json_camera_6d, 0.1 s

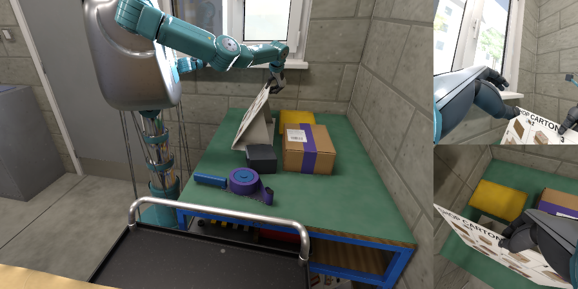R 254 -278 1168, -43 26 86, 77 61 19, 0, tips 14 41 124, 20 52 124, 3 53 125. L 57 -426 1209, 94 34 1, -32 90 -31, 55, tips 15 -12 125, 21 -82 126, 4 -82 125. Base. Camera 1409, -3 -87 -49
{"right": {"position": [0.254, -0.278, 1.168], "rotation": [0.476, -0.746, 0.465, 0.768, 0.611, 0.194], "gripper": 0.000, "thumb": [0.014, 0.041, 0.124], "index": [0.020, 0.052, 0.124], "middle": [0.003, 0.053, 0.125]}, "left": {"position": [0.057, -0.426, 1.209], "rotation": [0.116, -0.287, -0.951, -0.317, 0.896, -0.309], "gripper": 0.055, "thumb": [0.015, -0.012, 0.125], "index": [0.021, -0.082, 0.126], "middle": [0.004, -0.082, 0.125]}, "base": [0.000, 0.000, 0.000]}

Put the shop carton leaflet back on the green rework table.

{"right": {"position": [0.254, -0.278, 1.168], "rotation": [0.477, -0.746, 0.465, 0.767, 0.611, 0.195], "gripper": 0.000, "thumb": [0.014, 0.041, 0.124], "index": [0.020, 0.052, 0.124], "middle": [0.003, 0.053, 0.125]}, "left": {"position": [0.057, -0.426, 1.208], "rotation": [0.116, -0.287, -0.951, -0.317, 0.897, -0.309], "gripper": 0.055, "thumb": [0.015, -0.012, 0.125], "index": [0.021, -0.082, 0.126], "middle": [0.004, -0.081, 0.125]}, "base": [0.000, 0.000, 0.000]}
